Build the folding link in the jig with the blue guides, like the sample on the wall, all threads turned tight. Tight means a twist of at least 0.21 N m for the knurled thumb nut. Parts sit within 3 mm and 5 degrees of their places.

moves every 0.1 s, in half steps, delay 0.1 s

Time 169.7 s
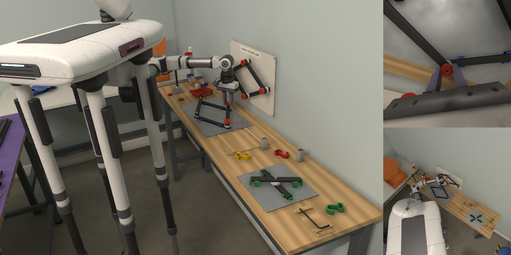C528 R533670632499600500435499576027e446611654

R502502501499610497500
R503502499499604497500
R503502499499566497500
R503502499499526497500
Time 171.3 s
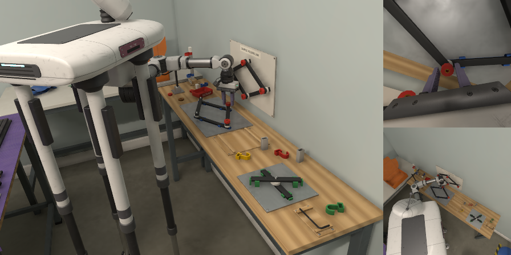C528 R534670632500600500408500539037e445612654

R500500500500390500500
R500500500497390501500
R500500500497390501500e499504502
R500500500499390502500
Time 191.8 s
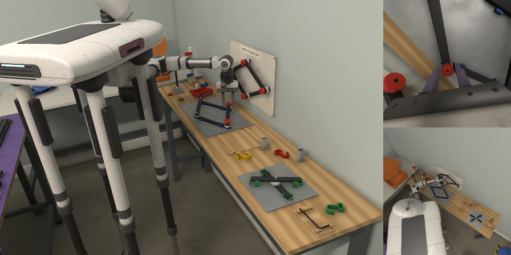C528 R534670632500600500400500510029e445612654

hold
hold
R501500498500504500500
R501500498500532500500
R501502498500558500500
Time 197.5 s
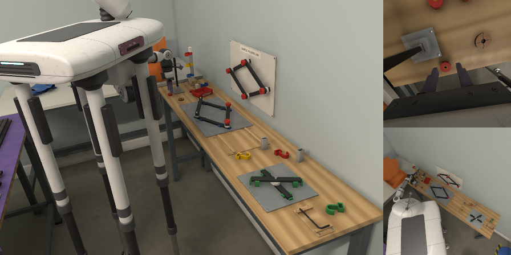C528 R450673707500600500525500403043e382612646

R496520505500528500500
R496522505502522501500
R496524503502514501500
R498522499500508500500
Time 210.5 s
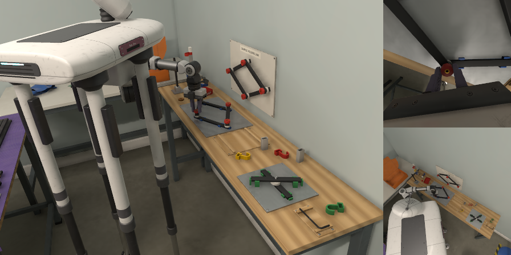C528 R491669617500600500571500430028e408605655

R500500500501616498500
R500500500502614501500e501510503
R500500500502614501500
R500500500501616498500
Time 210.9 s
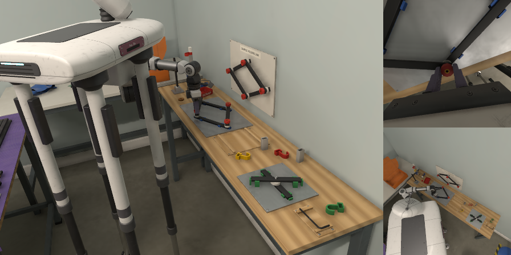C528 R491669617500600500495500400028e408607655

R500500500501616498500
R500500500503614499500
R500500500503614499500
R500500500501616498500e496508500
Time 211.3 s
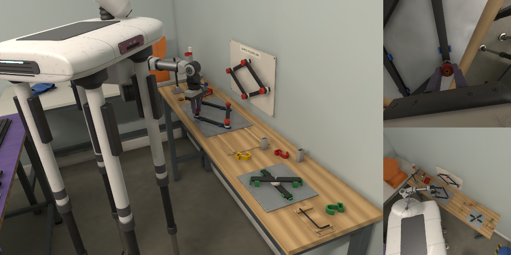C528 R491670617500600500422500438028e408607655

R500500500501616498500
R500500500501614498500
R500500500501614498500
R500500500501616498500
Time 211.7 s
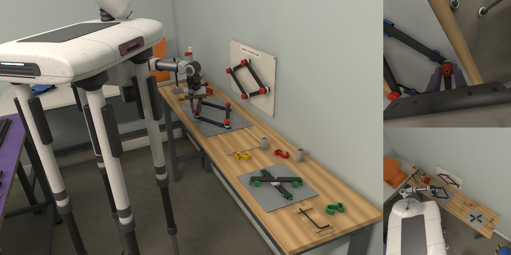C528 R491670617500600500401500517028e408608655

R500500500501616498500
R500500500501616498500
R500502500501614498500
R500502500500614500500
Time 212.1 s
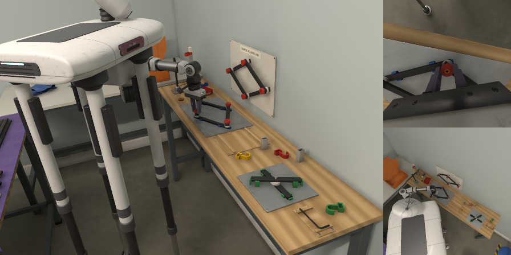C528 R491670617500600500448500585028e408608655

R500502500500616500500
R500502500501608498500
R500502500501568498500
hold
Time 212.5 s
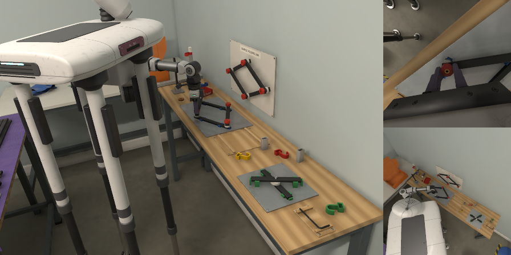C528 R491670617500600500523500597027e408608655

R500502500502504501500
hold
hold
R500502500500496500510
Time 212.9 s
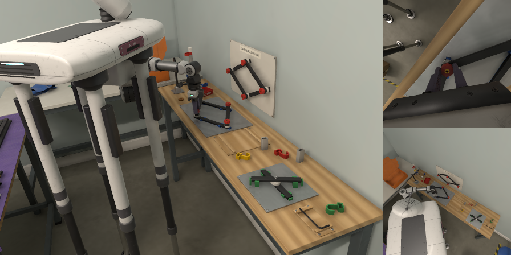C528 R491670617500600500528500596027e408608655

R500502500500486500500e497508501
R500502500500448500500
R500502500500408500500
R500500500500388500500
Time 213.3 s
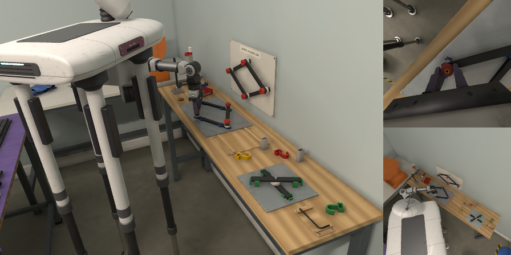C528 R491670617500600500503500600038e408608655

R500498500500386500500e497502501
R500500500498386499500
R500500500498386499500
R500500500497386501500
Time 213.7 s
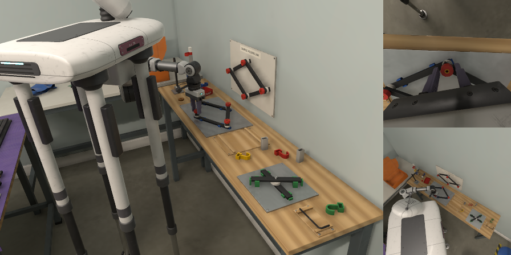C528 R491670617500600500428500569037e408608655

R500500500499386502500e502500501
R500500500499384502500
R500500500500384500500
R500500500500386500500
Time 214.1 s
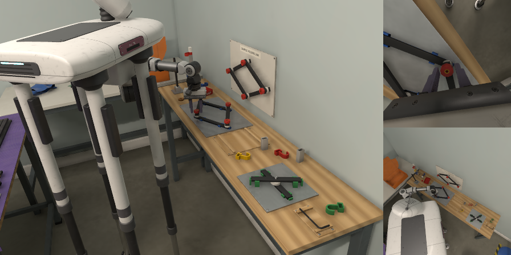C528 R491670617500600500400500491037e408608655

R500500500498386499500e501502498
R500500500498386499500
R500500500500386500500
R500500500499386502500
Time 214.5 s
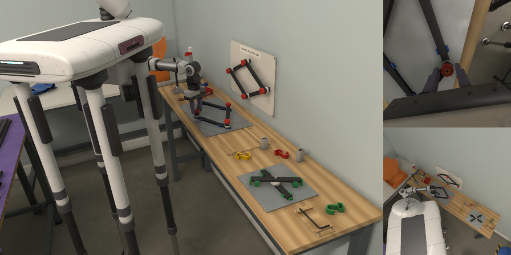C528 R491670617500600500440500420037e408607655

R500500500497386501500e498498499
R500500500498386499500
R500498500500386500500e497502501
R500498500500386500500
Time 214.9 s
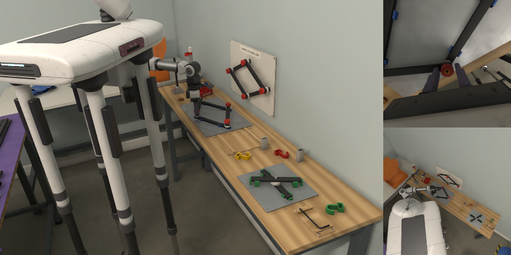C528 R491670617500600500519500402037e408606655

R501502498500386500500
R500502500499386502500
R500500500497386501500e500498500
R500500500498386499500
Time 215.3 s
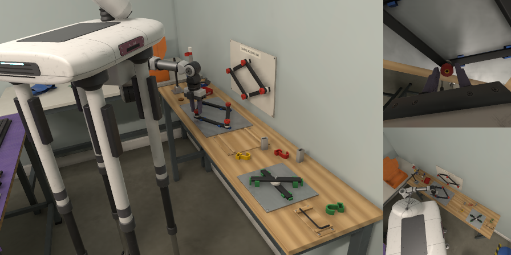C528 R491670617500600500586500449037e408606655

R500500500500386500500e497500501
R500500500499386502500
R500500500499394502500
R500500500500432500500
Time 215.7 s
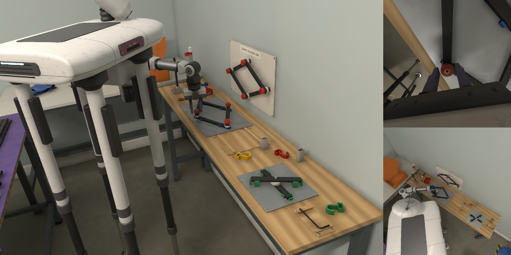C528 R491670617500600500596500529037e408605655

R500500500500474500500
hold
hold
R500500500500500500462
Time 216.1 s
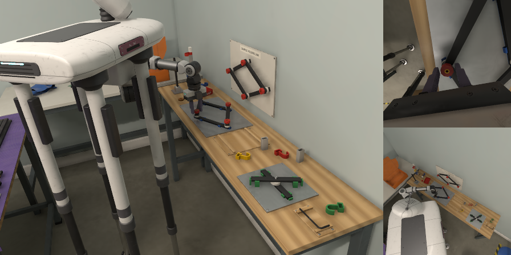C528 R491670617500600500587500549037e408604655

hold
hold
hold
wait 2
R500500500500508500500
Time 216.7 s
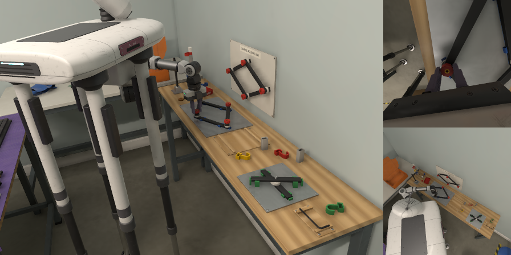C528 R491670617500600500587500548028e408604655

R500500500500548500500
R500500500500590500500
R500500500501610498500e498508499
R500500500501614498500
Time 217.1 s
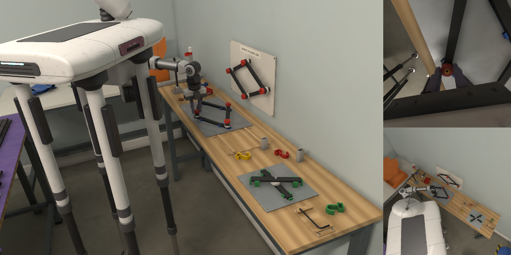C528 R491670617500600500600500507028e408605655

R500500500503614499500
R500500500501616498500
R500500500501616498500
R500500500501614498500
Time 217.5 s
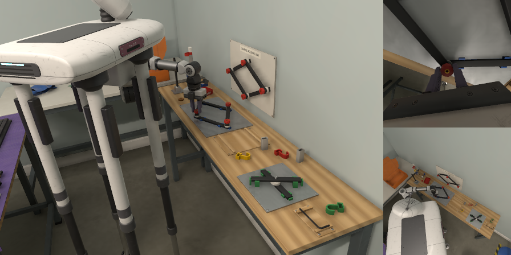C528 R491670617500600500571500430028e408606655

R500500500501614498500
R500500500500616500500
R500500500502616501500
R500500500503614499500
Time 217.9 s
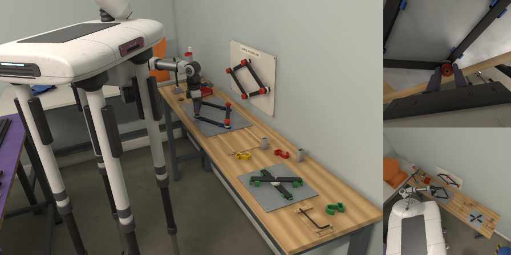C528 R491670617500600500495500400028e408606655

R500500500501614498500e503510499
R500500500501616498500
R500500500501616498500
R500500500503614499500
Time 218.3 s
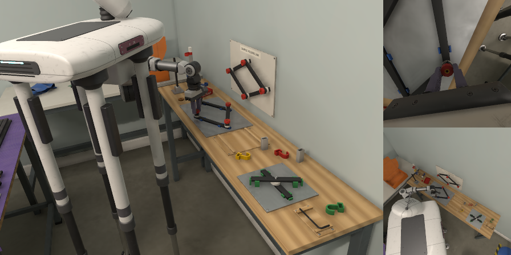C528 R491670617500600499422500438028e408607655

R500500500503614499500
R500500500501616498500e496508500
R500500500501616498500
R500500500501616498500
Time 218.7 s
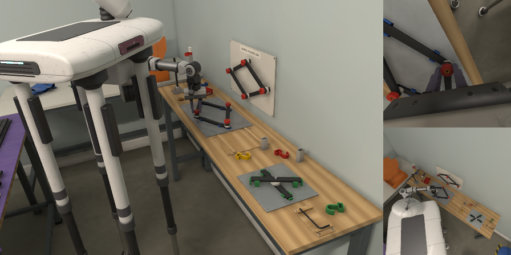C528 R491670617500600500402500517028e408608655

R500500500501614498500
R500500500501614498500
R500500500500616500500
R500500500500616500500
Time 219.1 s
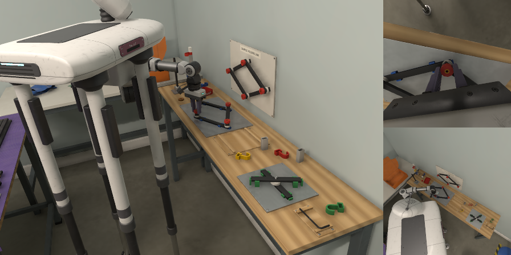C528 R491670617500600500448500585028e408608655

R500500500501614498500
R500500500501606498500
R500500500500568500500
R500500500502526501500
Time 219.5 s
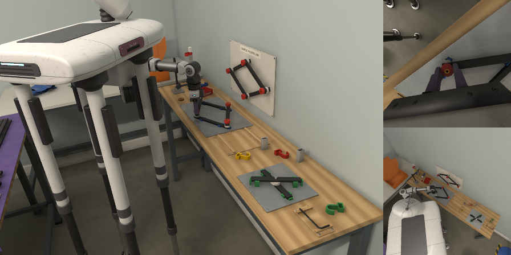C528 R491670617500600500523500597028e408609655

hold
hold
R500500500500498500510
R500500500500486500509
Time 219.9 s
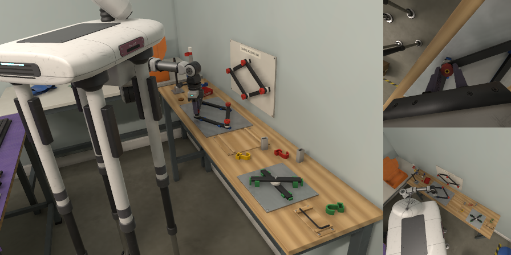C528 R491670617499600500527500596028e408608655

R500500500500448500500
R500500500500410500500e500502500
R500500500500390500500
R500500500500386500500
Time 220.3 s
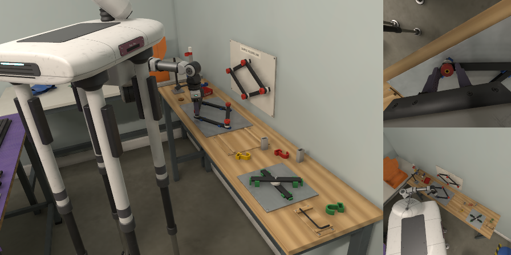C528 R491670617500600500472500596037e408608655

R500500500498386499500e501502498
R500500500497386501500
R500500500497386501500
R500500500500386500500
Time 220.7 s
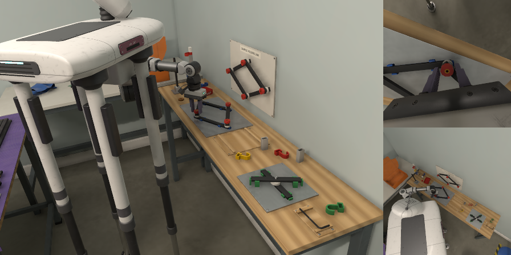C528 R491670617500600499410500543037e408608655

R500500500500386500500e500504500
R500500500499384502500
R500500500497384501500
R500500500498386499500
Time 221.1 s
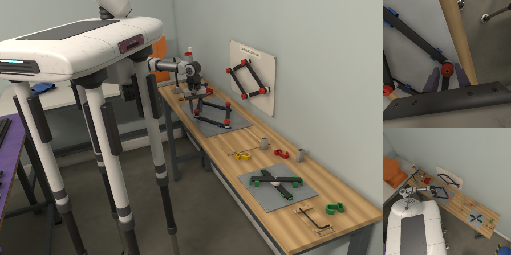C528 R491670617500600500408500461037e408608655

R500500500500386500500
R500500500500386500500
R500500500500386500500
R500500500497386501500e496502500
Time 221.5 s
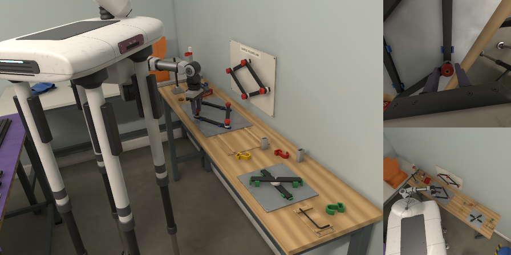C528 R491670617500600500468500405037e408607655

R500500500497386501500
R500500500500386500500e497502501
R500498500500386500500
R500500500500386500500
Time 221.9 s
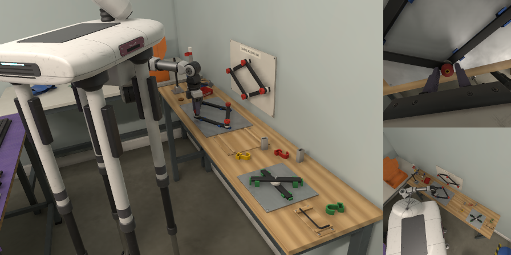C528 R491670617500600500549500413037e408607655

R500500500499386502500
R500500500497386501500e503500499
R500500500498386499500
R500500500500386500500
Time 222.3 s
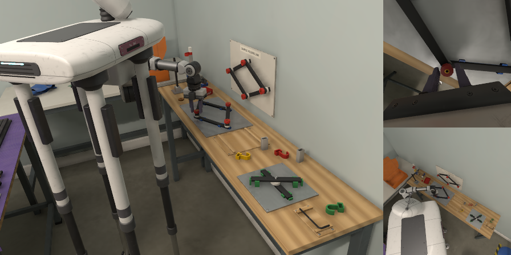C528 R491670617500600500598500478037e408606655

R500500500499386502500e502500501
R500500500499394502500
R500500500500432500500
R500500500500474500500
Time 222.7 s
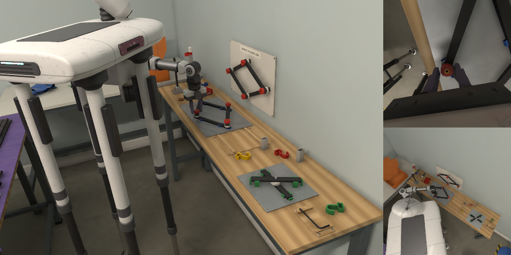C528 R491670617500600500589500546037e408605655

hold
hold
R500500500500500500463
hold
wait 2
